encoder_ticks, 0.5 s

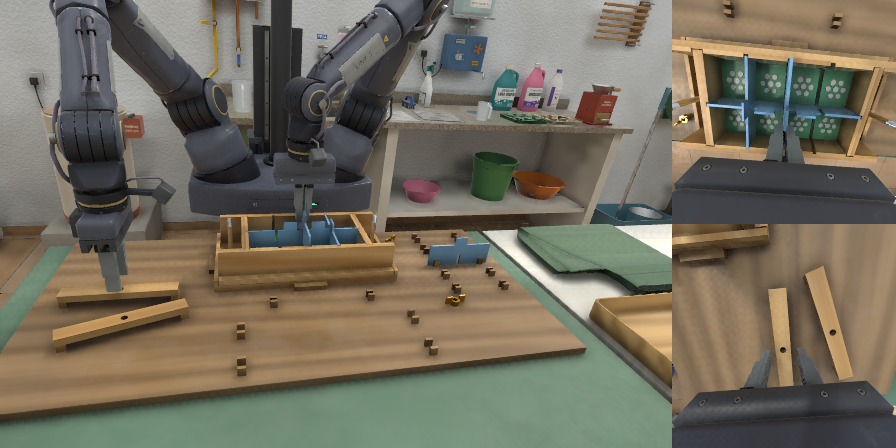R joints 18 37 10 93 -34 51 -79, 497 -304 63, 0 0 -100, 100 1 0, 36. L joints -16 39 23 110 -40 53 66, 372 9 104, 0 0 -100, 1 -100 0, 3. Torso joints 538. Base. Camera 1114 -108 452, -87 22 -43, 21 98 7
2252,2470,2162,3108,1663,2631,1152,36,1867,2494,2310,3303,1596,2649,2799,3,538,0,0,2048

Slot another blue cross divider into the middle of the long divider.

2252,2470,2162,3108,1663,2631,1152,36,1865,2511,2297,3310,1581,2626,2809,0,538,0,0,2048
